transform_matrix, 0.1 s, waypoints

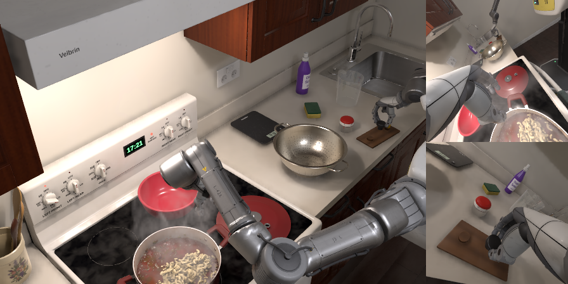R 485 -556 60, 0 0 -100, 98 -18 0, 32, tips 14 23 134, 26 72 135, 6 71 135, -11 45 62. L 520 494 272, 0 0 -100, -17 98 0, 52, tips 13 -17 134, 25 -84 135, 7 -84 135, -11 -85 131. Base. Camera -188 1194 1248, 56 -57 -60, -72 -69 -1
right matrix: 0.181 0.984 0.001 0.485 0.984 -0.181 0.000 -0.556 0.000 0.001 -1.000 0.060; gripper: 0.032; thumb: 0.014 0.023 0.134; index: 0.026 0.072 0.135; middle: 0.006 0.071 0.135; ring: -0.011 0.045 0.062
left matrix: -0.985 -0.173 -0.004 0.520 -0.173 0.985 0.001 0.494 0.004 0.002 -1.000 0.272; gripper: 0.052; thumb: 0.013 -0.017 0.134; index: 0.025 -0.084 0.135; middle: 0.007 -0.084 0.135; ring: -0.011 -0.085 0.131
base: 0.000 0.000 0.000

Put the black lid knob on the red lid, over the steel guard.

right matrix: 0.176 0.984 -0.004 0.486 0.984 -0.176 0.006 -0.549 0.005 -0.005 -1.000 0.084; gripper: 0.018; thumb: 0.015 0.039 0.131; index: 0.025 0.064 0.133; middle: 0.007 0.064 0.132; ring: -0.011 0.045 0.061
left matrix: -0.986 -0.166 0.002 0.519 -0.166 0.986 -0.010 0.495 -0.001 -0.010 -1.000 0.272; gripper: 0.053; index: 0.025 -0.085 0.135
